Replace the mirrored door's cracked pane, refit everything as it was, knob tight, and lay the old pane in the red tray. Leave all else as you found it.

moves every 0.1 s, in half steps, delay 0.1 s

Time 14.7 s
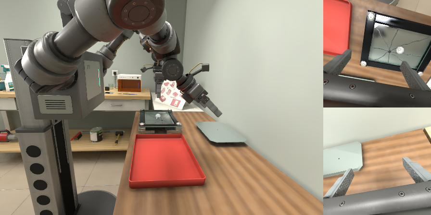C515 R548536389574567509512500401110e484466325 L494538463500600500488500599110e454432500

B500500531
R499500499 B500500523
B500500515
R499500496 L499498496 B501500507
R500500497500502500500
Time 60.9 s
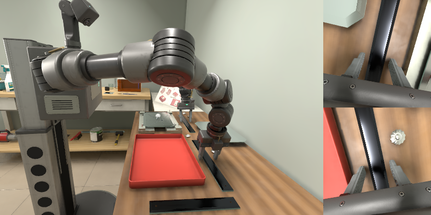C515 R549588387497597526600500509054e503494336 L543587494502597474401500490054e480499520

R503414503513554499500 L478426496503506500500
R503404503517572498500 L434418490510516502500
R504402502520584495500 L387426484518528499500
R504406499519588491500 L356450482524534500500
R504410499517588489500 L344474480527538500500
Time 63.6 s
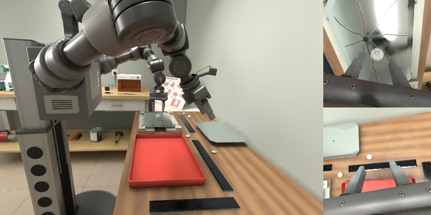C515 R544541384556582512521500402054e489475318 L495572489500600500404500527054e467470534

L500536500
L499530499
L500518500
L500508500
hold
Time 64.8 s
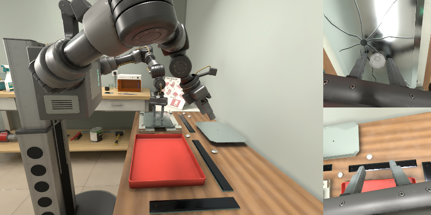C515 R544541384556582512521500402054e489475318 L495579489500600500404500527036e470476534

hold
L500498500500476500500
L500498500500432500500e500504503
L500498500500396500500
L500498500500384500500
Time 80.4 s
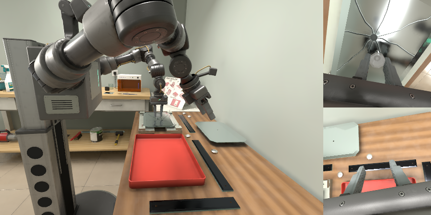C515 R544541384556582512521500402054e489475318 L495578489500600500407500463030e469475534

L501500499500374500500
L503500500500376500500
L503500500500376500500e501514507
L503500500500374500500
L503500500500376500500
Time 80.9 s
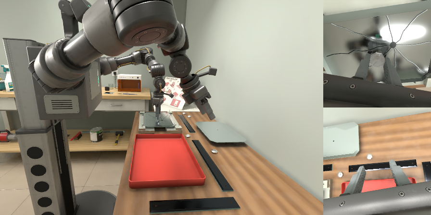C515 R544541384556582512521500402054e489475318 L495578489500600500487500401030e470479536

L501500501500376500500
L501500501500376500500e501514507
L501500501499374501500
L501500501500376500500
L501500501500374500500
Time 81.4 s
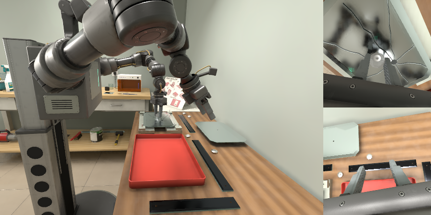C515 R544541384556582512521500402054e489475318 L495578488500600500573500431030e470483538

L501500501500374500500e498500504
L501500501500374500500e499488496
L501500501500376500500
L500500503500376500500
L500500503500376500500e499496501
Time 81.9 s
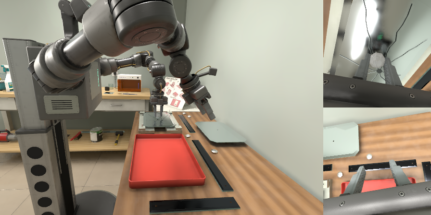C515 R544541384556582512521501402054e489475318 L495578488500600500592500540030e470484538

L500500503500376500500e499488496
L500500503500376500500
L500500503500392500500
L499500501500436500500
L499500501500476500500
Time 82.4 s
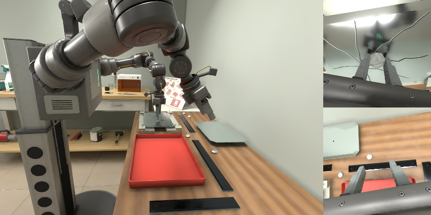C515 R544541384556582512521500402054e489475318 L495578489500600500519500598030e470486539

hold
hold
L499500501500500500516
hold
hold
hold
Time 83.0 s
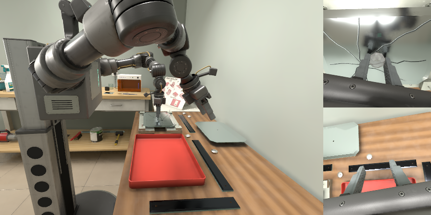C515 R544541384556582512521500402054e489475318 L495578489500600500513500599037e470486539

hold
hold
L500500500500518500500e499490499
L500500500500562500500
L500498500500604500500
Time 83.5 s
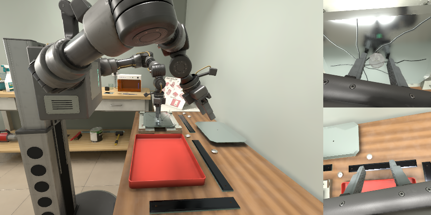C515 R544541384556582512521500402054e489475318 L495578489500600500522500598046e470486539

L500498500500622500500e499482493
L500498500500626500500
L499500499500626500500
L499500499500628500500e499482493
L500500500500628500500
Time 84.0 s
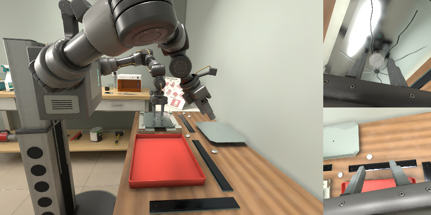C515 R544541384556582512521500402054e489475318 L495578489500600500595500532046e470482538

L500500500500626500500e498478491
L500500500500626500500
L500498500499626499500
L500500500500626500500e498482491
L500500500500626500500
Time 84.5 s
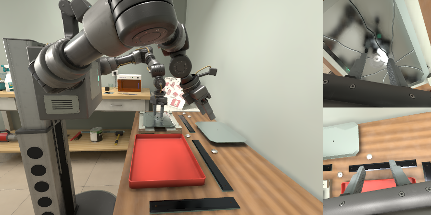C515 R544541384556582512521500402054e489475318 L495578489500600500580500440046e470477535

L500500500500626500500
L500500500500628500500e498480489
L500500500500626500500
L501498501499626499500
L500500500499626499500e500500503
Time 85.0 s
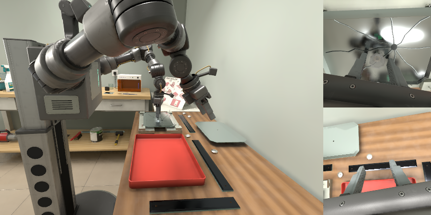C515 R544541384556582512521500402054e489475318 L495578489500600500475500403046e469473532

L499500501500626500500
L500500500500626500500
L500500500500624500500e500504503
L499498499500626500500
L499500501500610500500
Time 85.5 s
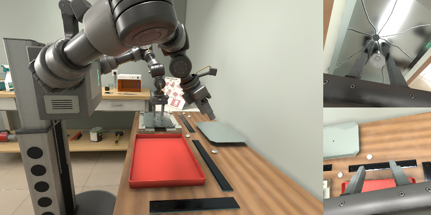C515 R544541384556582512521500402054e489475318 L495578489500600500403500475046e469472532

L500500503500566500500
hold
L501498499500504500500
hold
L500500500
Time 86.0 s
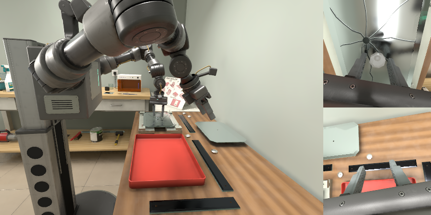C515 R544541384556582512521500402054e489475318 L495578489500600500401500515046e469472532

hold
hold
hold
L497500500
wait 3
L500500500500500500460
L500500500500500500460
L500500500500500500460
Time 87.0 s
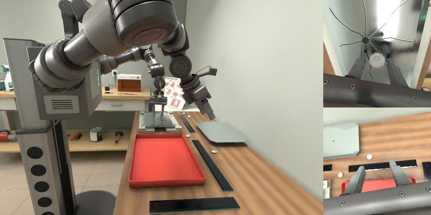C515 R544541384556582512521500402054e489475318 L495578489500600500401500514046e469472532

L500500500500500500460
L499500501500500500490
L499500501500500500490
L500500500500482500490
L500500500500440500500
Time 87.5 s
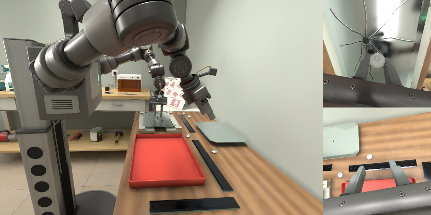C515 R544541384556582512521500402054e489475318 L495578489500600500401500514030e469472532

L500498500500400500500
L500498500500382500500
L500498500500380500500e499514514
L500498500500380500500
L500498500500378500500
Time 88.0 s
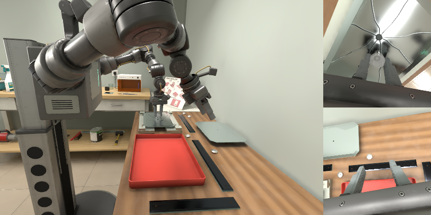C515 R544541384556582512521500402054e489475318 L495578489500600500413500451030e469475534

L501498501500376500500e499512511
L501498501500376500500
L501498501500378500500
L501496501500378500500
L501496501500378500500e500512508
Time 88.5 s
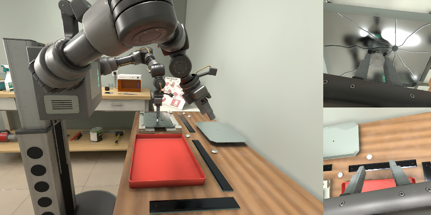C515 R544541384556582512521500402054e489475318 L495578489500600500498500400030e470480537

L500496503500378500500
L500496503500378500500
L500496503500378500500e500510506
L500496503500376500500
L500496503500376500500
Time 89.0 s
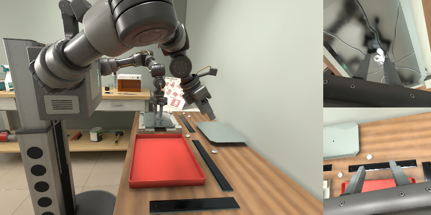C515 R544541384556582512521501402054e489475318 L495578488500600500590500456030e470483538

L500496503499378501500e499498501
L500498503500378500500e499488496
L500498503501378501500
L499500501501396501500
L499500501500438500500
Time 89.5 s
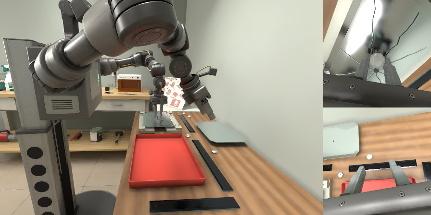C515 R544541384556582512521500402054e489475318 L495577489500600500583500555030e470484539

L499500501500476500500
hold
hold
L499480501e496476496
L503462506e489452494
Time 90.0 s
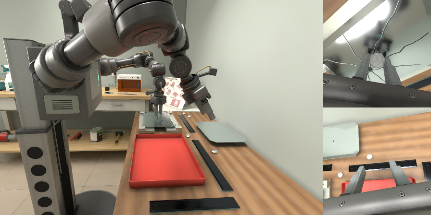C515 R544541384556582512521500402054e489475318 L495577489500600500564500576030e470485540

L516446526500500500500e479438503
L533448551500496500500e472452517
L553458579500492500500e472472528
L565476595500490500500e477492532
L572488608500488500500e485500525
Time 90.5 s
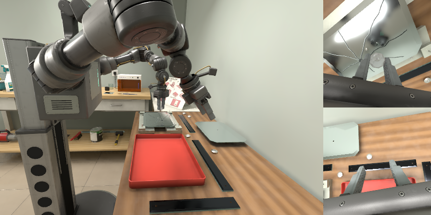C515 R544541384556582512521501402054e489475318 L499567495500600500563500577030e465475542

L572494608500488500500
L572500608501486499500
L572506605501486499500
L572520605501486499500
L568534601501488499500
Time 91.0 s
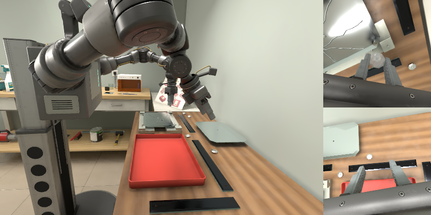C515 R544541384556582512521500402054e489475318 L519565523499600499554501584030e464477545

L560554589501488499500
L549570572501490499500
L532576547
L517568522501496499500
L505554506
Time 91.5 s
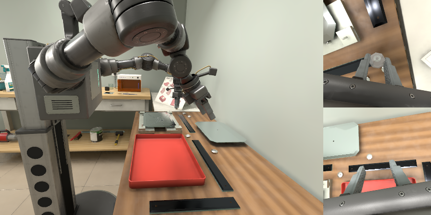C515 R544541384556582512521500402054e489475318 L532578543499600499546501589030e472491539

L500540500
L499522499
hold
hold
L500500500
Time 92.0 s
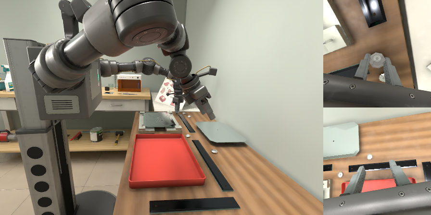C515 R544541384556582512521500402054e489475318 L533587544500600499545500589030e473498538

hold
R500500500499500501518 L500500500500500500524
hold
hold
hold
hold
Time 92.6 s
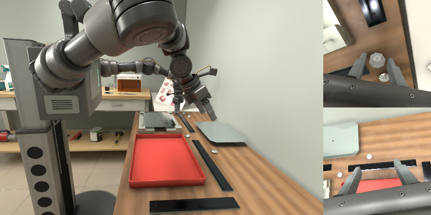C515 R544541384555582512521500402072e489475319 L533587544500600499545501589053e473498538

hold
R494500508 L500492500
R485504525501500501500e505478523 L500478500
R469508550501500507500e512464546 L500458500
R456512576502502511500e524464570 L499440501
R442516596503502519500e533474589 L487434495501518499500
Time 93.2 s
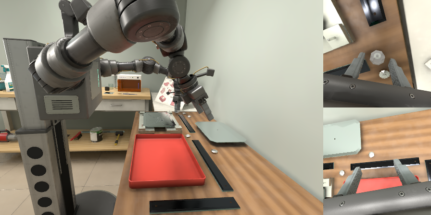C515 R542542388554583512521501402072e490471323 L533583544500600500545500589054e473495538

R436520610505502523500e535478601 L471438483506550497500
R430522616506502527500 L455454471507578496500
R427522616506502530500 L448472466506590495500e451458559
R427520618507502531500 L449486468505592493500
R427522618508500533500 L455494471503592492500
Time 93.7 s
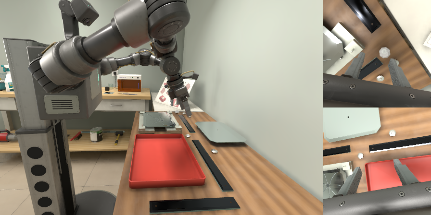C515 R526547415538591515518509402072e499467347 L526570540504600503579495561054e465481547

R429524619508500533500 L457498471502590490500e457488548
R428528614507500531500 L456500470500590492500e458496546
R428534614507498529500 L458500468500592492500
R431544612509498527500e513540588 L459500470498592491500
R440558598509498524500 L458502468498592491500
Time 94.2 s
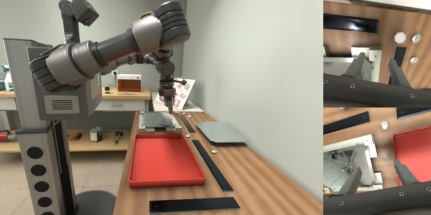C515 R509553443512597520514519403072e503471370 L515570532512599498599488488054e454478558

R454570577506498519500 L456502467495590491500
R469570550506498513500 L454504464493590493500
R483558526504500507500 L451502464492592494500e470518533
R494536508501500504500 L447502462493588495500e478514523
L444502462493584495500
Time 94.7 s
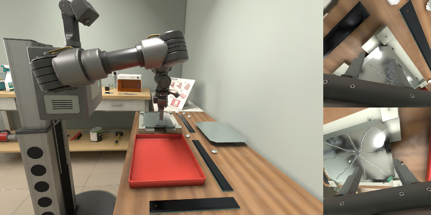C515 R499569461497597525512525404072e506485384 L503570524513598484561479423054e446479566

L446502465493570498500
L456502473493552498500
L471502483496530498500
L486502491499514499500
L497500497
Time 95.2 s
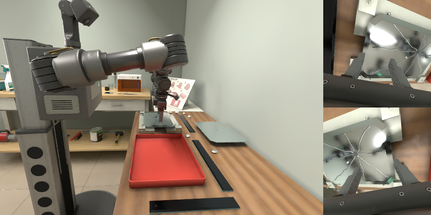C515 R498571461497597525512525404072e507486385 L492571517504597474513474404054e443480569

hold
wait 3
R501500499
hold
hold
hold
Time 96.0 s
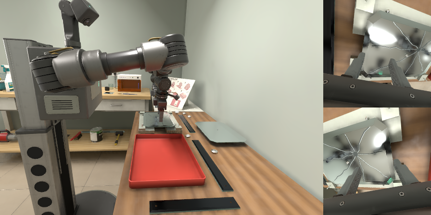C515 R499571461497597525512525404072e507486385 L492571517504597474512474404054e443480569

R499506499 L500504500500500500518
R499512499 L500510500
R499518499 L500518500
R500524500 L501524499
R500534500 L499534499
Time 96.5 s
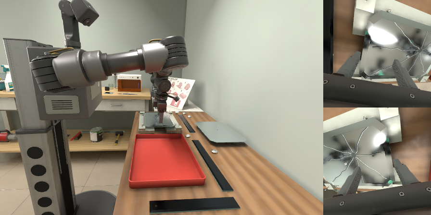C515 R498573461497597525512525404072e507488385 L492573517504597474512474404072e443481569

R500540500 L500540500
R500540500 L500542500
R500536500 L501536499
R498522507 L499522493
R498508513503500500500 L501508489500500500500
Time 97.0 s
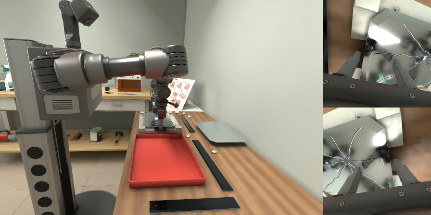C515 R498583461496597525512525404072e508494386 L492583516504597474512474404072e446487569

R498498515 L501500486499500501500
R497498511503500500500 L502498487
R497500511503500500500 L502498487497500500500e504496496
R498500513504500502500 L502498487496500498500e501496499
R497500514 L502498487
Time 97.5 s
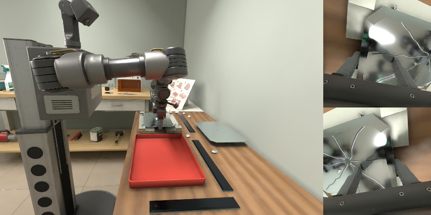C515 R498583463497597526511526404073e508496387 L492583514503596474512474404074e447487568

hold
hold
R498500513506498500500 L502498487496502498500
R498498513
R498490513 L502488487494502500500
R498480513 L502478487
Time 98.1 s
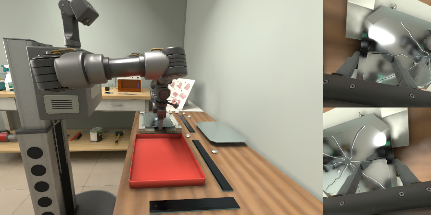C515 R498583463496597526512526404074e508496388 L492583514503596474512474404074e447487568

R497470514 L502470487
R495462513 L499466487
R495452513e496468496 L501454486
R497446506e495460491 L502446482
R499444482 L506444456
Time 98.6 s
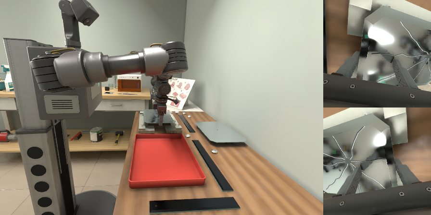C515 R498576463496597526512526404074e507491387 L492576514503596473512473404074e446483568

R501450450 L506450427
R503462424 L509462400
R505476414506500500500 L512476389e549480447
R505486411 L511486387
R504492412 L509492389496504498500
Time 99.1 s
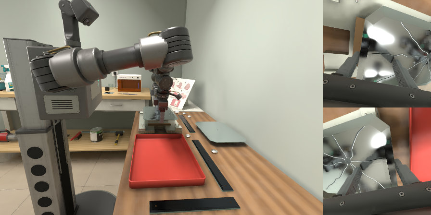C515 R500567446496596526511527404074e508484371 L493567497503596474512473404074e451477561

R504492412 L509494389
R504494410e485498400 L509494386
R506494408e479498397 L511494384
R504496410e475502398 L509494386
R504496410503500500500e471506400 L509496386
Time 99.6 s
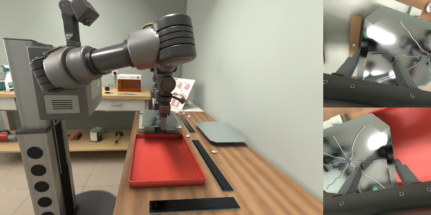C515 R501567422496596526511527404074e505484347 L495567474503596474511474404074e464476544

R504496410e465506402 L509494386
R504496410e459510399 L509494386
R505496411506500500500e452510400 L509494386496502498500
R504496410 L509496386
R504496410 L509496386494502500500
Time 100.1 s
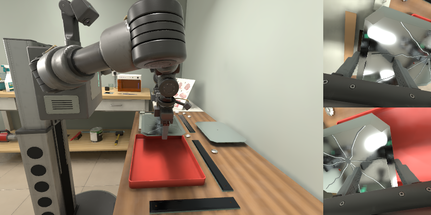C515 R503567400497596526511527404074e496486323 L497567452503597474511474404074e474476524

R505498411503500500500 L508498387
R505500411 L508498387e517510406
R505504411 L508502387496502498500e512508400
R505510414 L508508387e509514403
R503522427504500499500 L506520400e508528414
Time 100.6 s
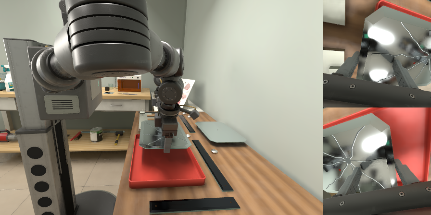C515 R504568373496596526510527404074e481490303 L499568425502597474510474404074e479478501

R503532443 L505530417e506532432
R501536472 L502536446
R502534496 L501534469
R498522510 L501520483
hold
